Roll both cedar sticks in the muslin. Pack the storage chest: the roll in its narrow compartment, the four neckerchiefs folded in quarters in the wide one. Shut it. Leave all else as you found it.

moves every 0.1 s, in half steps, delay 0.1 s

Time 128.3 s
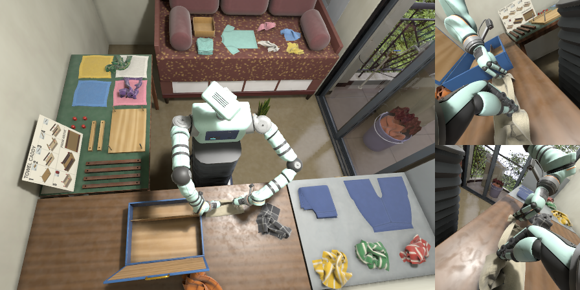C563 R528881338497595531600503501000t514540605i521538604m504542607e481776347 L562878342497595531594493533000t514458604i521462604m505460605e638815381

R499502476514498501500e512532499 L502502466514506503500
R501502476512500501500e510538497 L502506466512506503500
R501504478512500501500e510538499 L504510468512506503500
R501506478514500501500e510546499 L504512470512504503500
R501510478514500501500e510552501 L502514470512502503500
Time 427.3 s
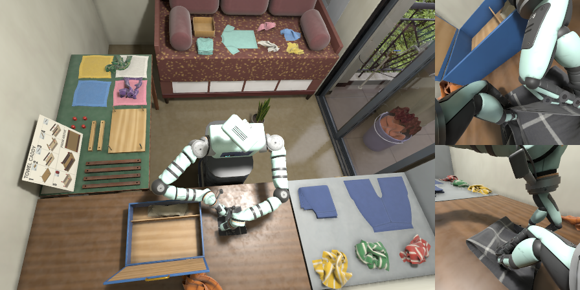C563 R550889330554582520536500407000t512532605i517541605m504541606e448829349 L547889306525596511588473539000t512469605i515458605m502461606e621833343

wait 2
L500498502
Ri499489495 Lt503479492m502506497
Rt501511496i500497499m499501499 Lt502488496i502505498m501499499
Rt501496499i501512502m499512500 Lt501503499i502491501m500488500
Rt500487499i500518500m500517500 Lt501512499i502483501m500483500
R502498502t500485500i500518500m500515500 Lt500515499i501481500m501481500
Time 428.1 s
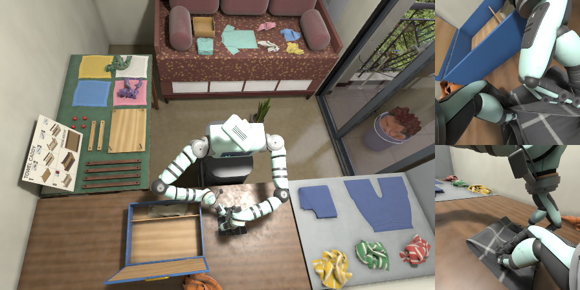C563 R550889330554582521536500407000t512532605i518544606m503544605e448828349 L547889305526596510588472539000t512469605i517457605m502457605e621833343

Rt500488500i500514499m500511500 Lt500511500i500488500m501488500
Rt500495500i500506499m500505500 Li500495499
Ri500501499
hold
hold
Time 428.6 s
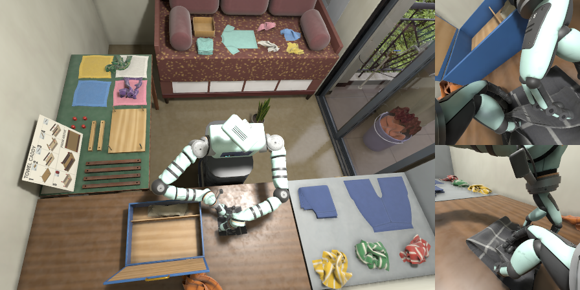C563 R550889330553582521536500407031t513518604i518561605m503561605e448828349 L547889306525596511588473539031t513482605i518439605m503439606e621833343

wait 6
R500496502 L500496502
R492496502 L490496501
R482494501 L480494499
R472490502 L470490496
R466486500 L464486494
R470474500 L470476492
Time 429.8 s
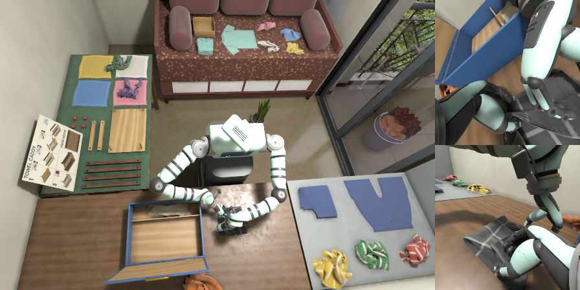C563 R544888330554582520536500407031t513518604i518561605m503561605e443825353 L541888304525596511588472539031t513482605i518439605m503439606e614832342

R480464501 L480466493
R488458501500500500500 L488460493
R494456500500498500500 L496458494500498502500
R498462498496494506500 L510462495498496506500
R500470496493488512500 L524464493493494510500
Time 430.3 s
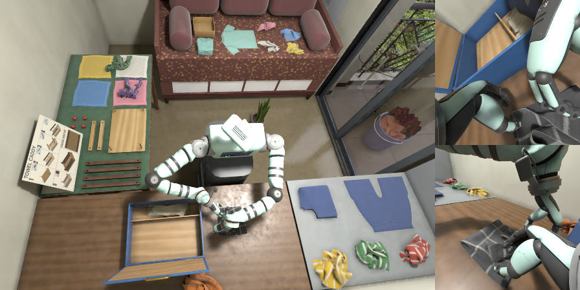C563 R540878329553582521537500407031t513518604i518561605m503561605e440814355 L537879302524596511588473540031t513482605i518439605m503439606e612827341

R504474494493484514500 L534468492493490512500
R506474492491484514500 L538468492495490512500
R504474494491486514500e519458487 L536468492495492510500
R502474494491484514500 L536470494493492510500
R504474494493484514500 L538470494493490512500
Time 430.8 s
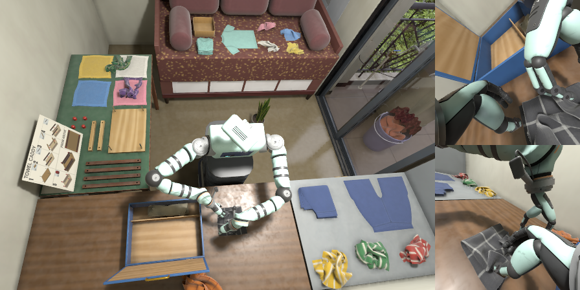C563 R540872327539590520550498413031t513518604i518561605m503561605e444803353 L546871299514599507586485548031t513482605i518439605m503439606e626825342

R506474494493484514500 L538468494493490512500
R506476494491484514500 L538468494495490510500
R504476494491486514500 L536470494495492510500
R502480496493488512500 L530476494496492508500
R502484498496490508500 L524480495496494506500
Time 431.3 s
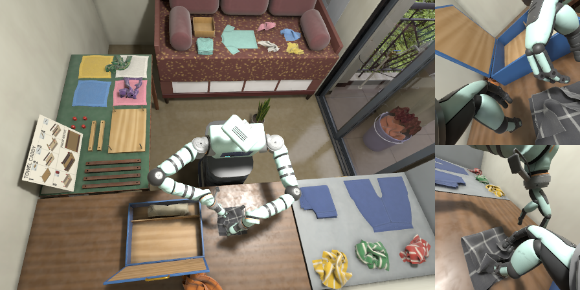C563 R540866325526595519561499421031t513518604i518561605m503561605e448795351 L554864297504600502583496555031t513482605i518439605m503439606e636824344

R502488500496494506500 L516484497498496506500
R502490500496496504500 L510488501
L506494502
L502496502498500500500
hold
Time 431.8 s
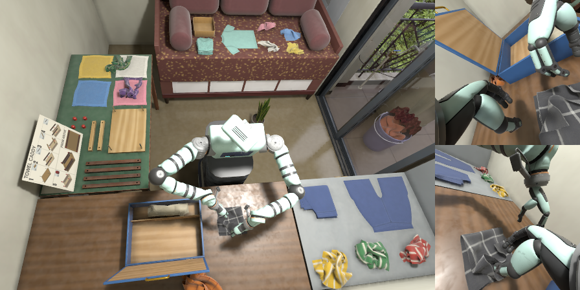C563 R540864324520596517565499424031t513518604i518561605m503561605e450792351 L558861296500600500581500558031t513482605i518439605m503439606e641824345

hold
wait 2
R504498504 L502498502
R506498504 L504498502
hold
hold
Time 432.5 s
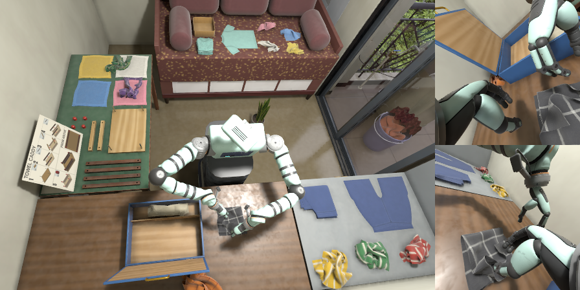C563 R540864324520596517565499424031t513518604i518561605m503561605e450793351 L558861295500600500581500558031t513482605i518439605m503439606e641824345

R500498502500498502500 L502496504
R500496498498494504500t500497500i500503500m500503500 L512496509500502500500t500503500i500497500m500497500
R500494492494490504500 L525498511500506500500
R501494488492482506500 L541500516500508500500
R501494484489476509500 L549498523500512500500
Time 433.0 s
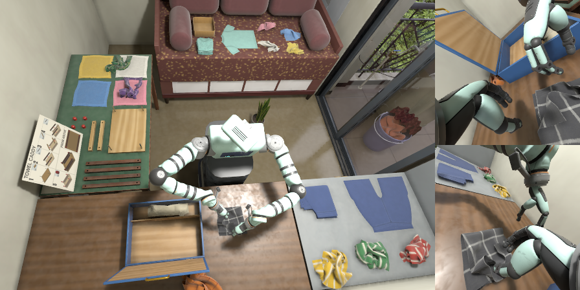C563 R540864323518597516569499427034t512516604i518563605m503563605e451792351 L561861297500600500582500557035t512484605i518437605m503437606e644824347

R499494482487476509500 L553498525500512500500
R499494484485476509500e514488493 L555500525502512500500
R499494484485474509500 L555500523502512500500
R499494482487474509500 L553500523500512500500
R501496482489474509500 L549502525500514500500
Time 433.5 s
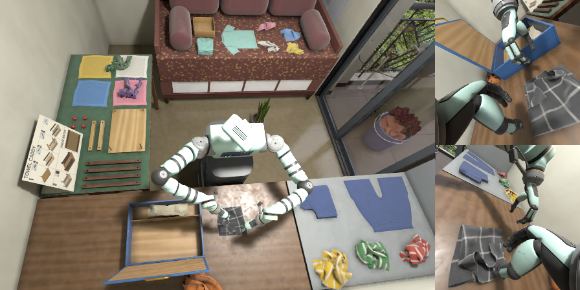C563 R539863317507600507584498446036t512515604i518564605m503564605e454789349 L576862302500600500588500547037t512485605i518436605m503436606e657825354

R505496482490474507500 L541502526502514500500
R515502481492474506500 L526506531502512500500
R523506479496472502500 L510508537500510500500
R529506478500470500500 L502510538500510500500
R531506478500470500500 L498508540500512500500
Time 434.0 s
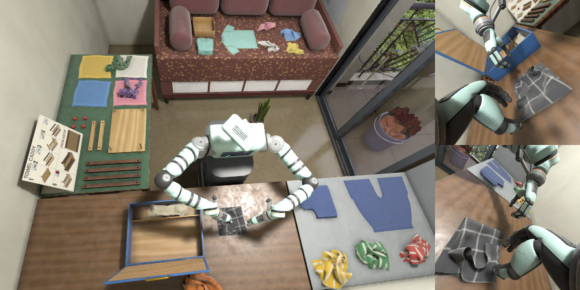C563 R542864311500600500595500469036t512515604i518564605m503564605e458791345 L584864310499600499593501537037t512485605i518436605m503436606e665827361

R533508478498470500500 L498510540502512500500
R533508478498470500500 L498510540502510500500
R531508478500470500500 L498510540500510500500
R531508480500470500500 L498510540500512500500
R533508480498472500500 L498510540500512500500
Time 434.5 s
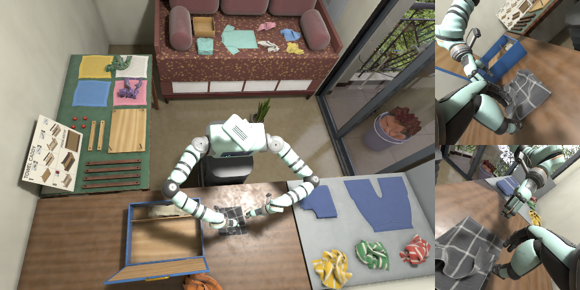C563 R551866304499600500600501498036t512515604i518564605m503564605e467802337 L584867321499600499596501527037t512485605i518436605m503436606e669829364

R537510482498474500500 L494512538500510500500
R544518492500482500500e553528479 L486518529500508500500
R550526503500490498500e553522483 L479522523
R556530507 L473526517
R557530511498500500500 L471528514
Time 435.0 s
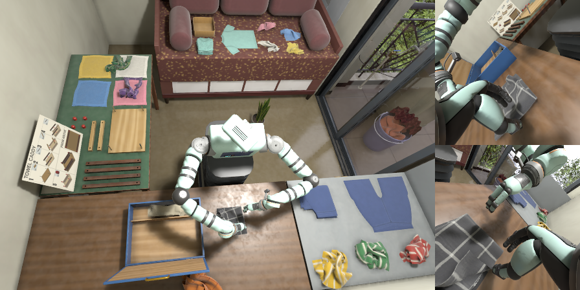C563 R563872301500600501598500519036t512515604i518564605m503564605e480810331 L581873329499600499598501519037t512485605i518436605m503436606e669833366

R549528513 L475526513
R540520510 L479518509
R528514508 L484512507
R516508507 L490506505
R508502506 L494502504
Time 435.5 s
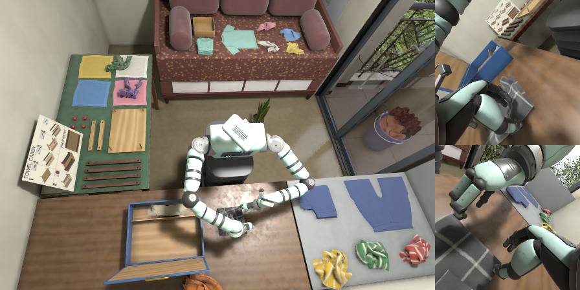C563 R575879303500600500598500519036t512515604i518564605m503564605e491815329 L575879332499600499598501519037t512485605i518436605m503436606e665838364

hold
hold
hold
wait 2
R496496500
L498496500
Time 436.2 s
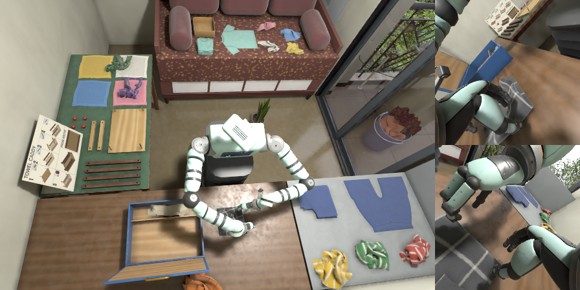C563 R577880303500600500598500519036t512515604i518564605m503564605e492815329 L575880332499600499598501519037t512485605i518436605m503436606e665838364

hold
hold
hold
R500504506t500502500m500499500 L496504502t500498500m500501500
R500512508t501507499i500497499m500498499 L494514502t501493499i500503500m500502499
R499522510500498500500t500503500i500498500m500497500 L490522499500498502500t500497500i500502500m500503500
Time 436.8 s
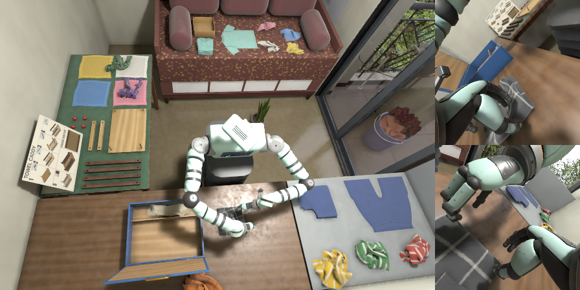C563 R576880303500600500598500519036t512515604i518564605m503563605e492816329 L574880332499600499598501519036t512485605i518436605m503436606e665839363

R499530510t500504500i500498500m500498500 L488528497t500497500m500502500
R499530510500498500500t500508499i500495500m500497500 L488530497t500492498i500505499m500503499
R499530510t500501500i500500501m500499500 L490530497500498500500t500501500i500501500m500501500
R500526508t500497500i500500501m500501500e510514499 L494526500
R500520504i500501500m500501500e510510499 L498520502
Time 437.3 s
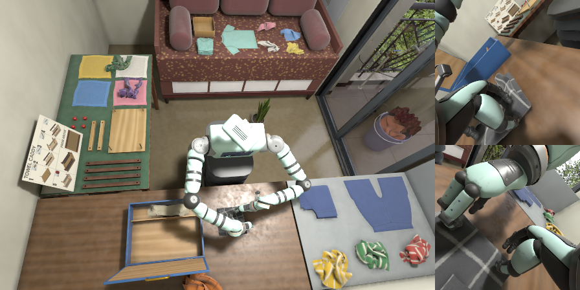C563 R576890305500600500598500521025t513522604i518560605m504560605e493821329 L571890331498600500598502520026t513479604i518440605m503440605e662846364

R500512502e506514500 L498514502
R500506502 L498508502
R498502502
hold
hold
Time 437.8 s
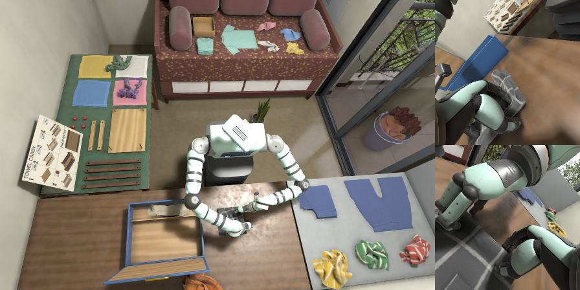C563 R577893305500600500598500521030t513518604i518560605m503561605e494823329 L571893331498600500598502520030t513482604i518439605m503439605e661847364

hold
R500498504
R500500504 L500498502
R500500502 L500500502
R500500502
R500502502
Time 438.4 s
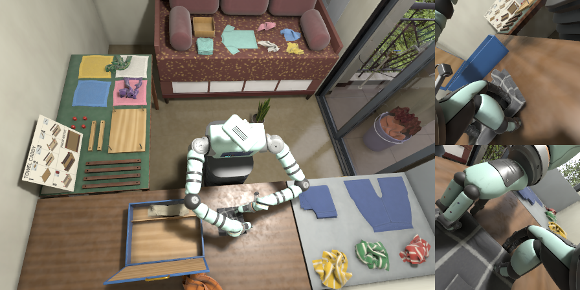C563 R577893305500600500598500521030t513518604i518560605m503561605e494823329 L571893331498600500598502521030t513482604i518439605m503439605e661847364

hold
Rt500500501
R498500502
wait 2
Rt500499500
R500502502 L498500502
hold
Rt499499500 Lm501499500
R498502502 L500498500
hold
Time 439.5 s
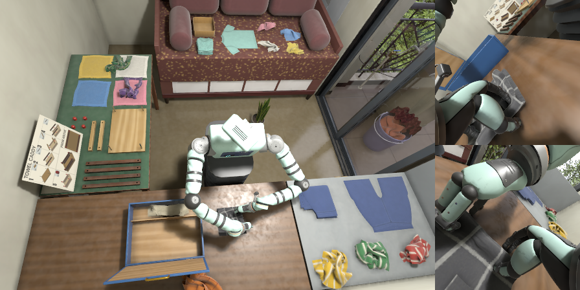C563 R577893305499600500598501520030t513518605i518560605m503561605e494823329 L571893331498600500598502521030t513482604i518439605m504439605e661848364

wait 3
L500500502m499499500
R498504502 Li500500501
hold
Lm500499501
Li500499500
Lm500501500
hold
Rt500502500i500498500m500497500 Lt500498500i500504500m500503500
R498502502t500505500i500496500m500495500 L498500500t500495500i500506500m500505500
R496502502i500496500m500495500 L496500500m500505500
R494502502i500496500m500495500 L496500500t500496500i500506500m500505500
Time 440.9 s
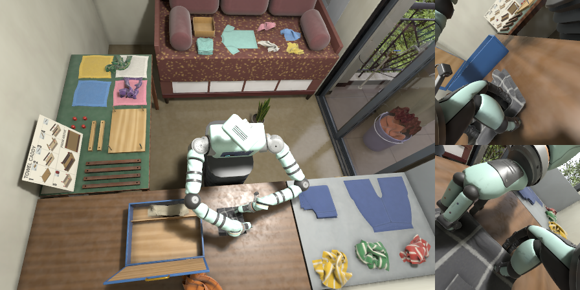C563 R576893305499600500598501520025t513520604i518558605m504557605e494823329 L571893331498600500598502521024t513479604i518443606m503442605e661848364

R494502502t500505500i500496500m500495500 L496500500t500496500i500506500m500505500
R496502502t500504500i500496500m500495500 L496500502t500496500i500507500m500505500
R496502500t500504500i500495500m500495500 L496502502t500496500i500507499m500505500
R494502500t500505500i500495500m500495500 L496502500t500495500i500507499m500505500
R494504500t500505500i500495500m500494500 L496500500t500494500i500503499m500505500
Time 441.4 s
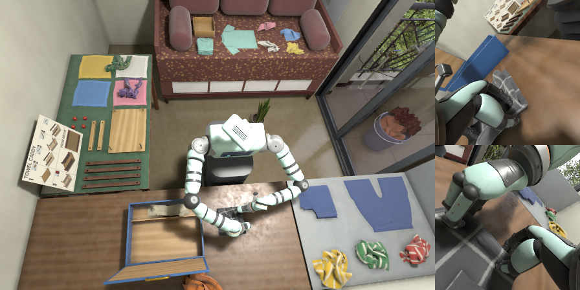C563 R575893305500600500598500521016t512523605i518552605m503552606e493823329 L570893330498600500598502521016t513477605i518448606m503449605e660848363

R494504500t500506500i500494500m500494500 L496500502t500497499m500506499
R492504500t500501500i500493500m500498499 L496502502t500498499m500506499
R492504502t500501499i500492499 L494502502m500506500
R492502502i500491498 L494500502t500494499i500502500m500501500
R494502500t501510498i499493497m500494498 Lt501487497i500506498m501502498
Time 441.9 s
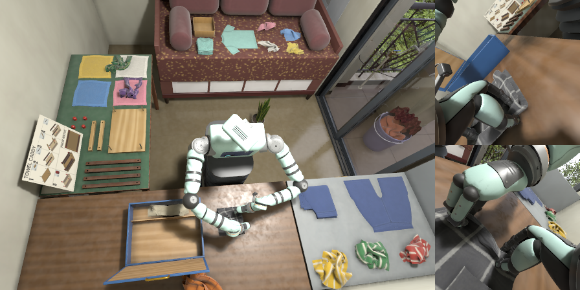C563 R574893305500600500598500521012t513524605i518547607m503550606e491823329 L569893330498600499598502521012t513478605i518451605m503455606e659848363

Rt501516496i499491496m500493498 Lt501480494i499510496m501504497
Rt502521494i498488495m500492497 Lt501480493i499510496
Ri498487495
Rm501493497 Lt501487495
hold
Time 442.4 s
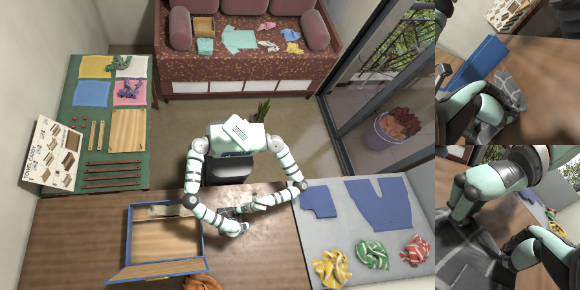C563 R574893305500600500598500521000t514532604i517545606m503545605e491823329 L568893330498600500598502521000t513469603i517456603m504455604e659848363

Rt501514495
Rm500496498 Lm500504499
Ri500488495 Li500506498
R496494500 L498492502m500504498
R494482500498500500500 L496480502t501487495
R490464499m501495498 L490464499t501486495i500507497m500504498
R486450499 L486450499
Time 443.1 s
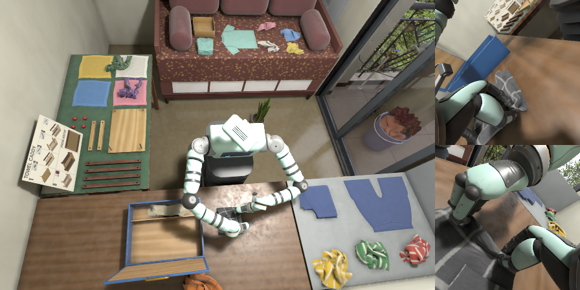C563 R573891305500600500598500521000t514532604i516545606m503544604e489821329 L568891330498600500598502521000t513468603i518456604m504456604e658846361

R482446499 L482446499
R478446499500500502500t501515494 L480446497
R478448499 L480448497t501486495
R478448497500500500500e482470505 L478448497
R476448497e484470505 L478448499m500505498
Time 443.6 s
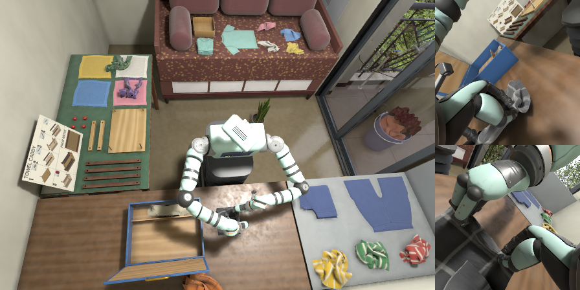C563 R568878304499600499598501520000t514532604i515545606m504543604e484814330 L563878329498600500598502521000t513468604i518456604m504456605e656839356

R476448497 L478446499
R478448497 L478446497
R480446497i501487495 L480448497
R482446495 L484446495
R484446495 L486446495
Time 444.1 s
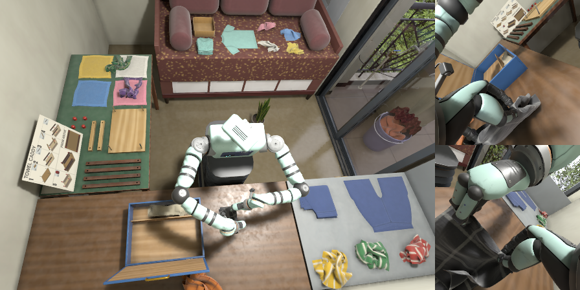C563 R562863302500600499598501520000t514531604i516544606m504543605e478804332 L557863327498600500598502521000t513468604i518456604m503456605e650827350

R486446495 L486444495
R486446495 L486444493
R488444493 L486446493
R488446493 L486446495
R486444493 L488444495
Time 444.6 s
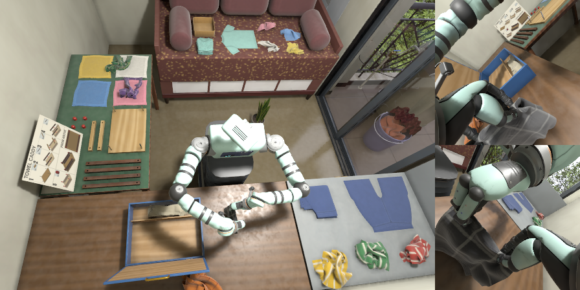C563 R558850300500600499598501520000t514531604i517544606m504543605e476799334 L554850325498600500598502521000t513468604i518456604m503456605e646819348

R486444495e500496500 L488444493
R490452495e502504498 L490452495
R492462496e504502498 L492462496
R494470498e504502498 L494470498
R496480500e506504496 L496478502
